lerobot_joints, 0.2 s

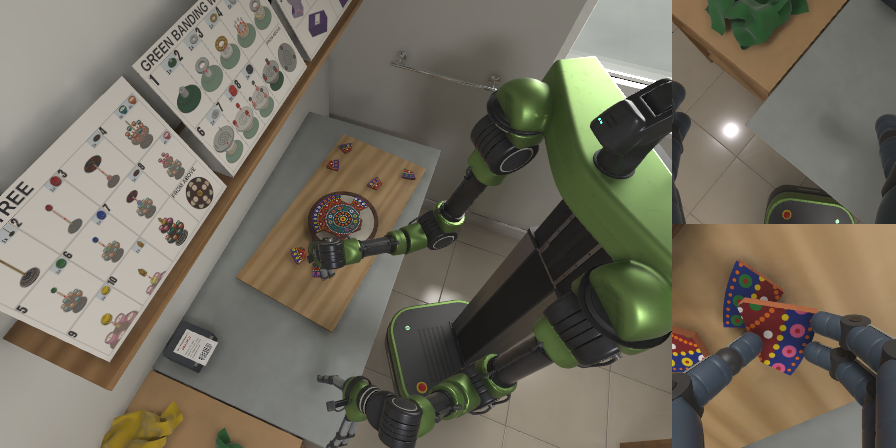R joints -9 8 94 -38 -90 -108, 536 -215 75, 0 1 -100, -40 92 1, 31, tips 0 -24 145, 12 27 147, -12 21 147. L joints 16 12 125 48 -105 92, 575 260 315, 57 4 -82, 7 -100 0, 126, tips 0 75 145, 12 -74 147, -12 -74 147. Torso joints 692. Base. Camera 579 374 1357, -8 -51 -86, -99 15 0
{"right_j1.pos": -9.2, "right_j2.pos": 7.6, "right_j3.pos": 94.2, "right_j4.pos": -38.0, "right_j5.pos": -89.6, "right_j6.pos": -108.3, "right_grip.pos": 24, "right_thumb_x.pos": 0.0, "right_thumb_y.pos": -24.0, "right_thumb_z.pos": 145.0, "right_index_x.pos": 11.5, "right_index_y.pos": 26.7, "right_index_z.pos": 146.6, "right_middle_x.pos": -11.5, "right_middle_y.pos": 21.0, "right_middle_z.pos": 146.7, "left_j1.pos": 15.5, "left_j2.pos": 11.7, "left_j3.pos": 125.5, "left_j4.pos": 47.8, "left_j5.pos": -104.7, "left_j6.pos": 92.3, "left_grip.pos": 100, "left_thumb_x.pos": 0.0, "left_thumb_y.pos": 75.2, "left_thumb_z.pos": 145.4, "left_index_x.pos": 11.5, "left_index_y.pos": -74.1, "left_index_z.pos": 146.5, "left_middle_x.pos": -11.5, "left_middle_y.pos": -74.1, "left_middle_z.pos": 146.5, "t1.pos": 692.2, "forward.pos": 0.0, "left.pos": 0.0, "turn_left.pos": 0.0}

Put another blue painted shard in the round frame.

{"right_j1.pos": -3.8, "right_j2.pos": -1.0, "right_j3.pos": 104.1, "right_j4.pos": -35.8, "right_j5.pos": -85.5, "right_j6.pos": -116.1, "right_grip.pos": 12, "right_thumb_x.pos": 0.0, "right_thumb_y.pos": -15.4, "right_thumb_z.pos": 142.3, "right_index_x.pos": 11.5, "right_index_y.pos": 19.4, "right_index_z.pos": 144.7, "right_middle_x.pos": -11.5, "right_middle_y.pos": 13.6, "right_middle_z.pos": 144.0, "left_j1.pos": 15.5, "left_j2.pos": 11.8, "left_j3.pos": 125.4, "left_j4.pos": 47.8, "left_j5.pos": -104.7, "left_j6.pos": 92.3, "left_grip.pos": 100, "left_thumb_x.pos": 0.0, "left_thumb_y.pos": 75.2, "left_thumb_z.pos": 145.4, "left_index_x.pos": 11.5, "left_index_y.pos": -74.1, "left_index_z.pos": 146.5, "left_middle_x.pos": -11.5, "left_middle_y.pos": -74.1, "left_middle_z.pos": 146.5, "t1.pos": 692.3, "forward.pos": 0.0, "left.pos": -0.1, "turn_left.pos": 0.0}
